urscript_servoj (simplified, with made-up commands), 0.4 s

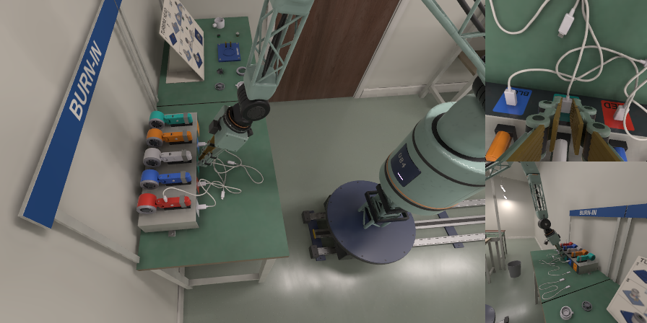R joints 8 50 118 -13 -20 5, 871 -92 71, 53 0 -85, -1 100 0, 15. Torso joints 193. Base. Camera 762 433 892, -4 -52 -85, -100 8 -1
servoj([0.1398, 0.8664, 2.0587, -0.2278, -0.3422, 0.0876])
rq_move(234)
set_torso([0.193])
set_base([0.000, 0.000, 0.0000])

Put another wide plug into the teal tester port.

servoj([0.1397, 0.8649, 2.0559, -0.2353, -0.3291, 0.0956])
rq_move(212)
set_base([0.000, 0.000, -0.0001])
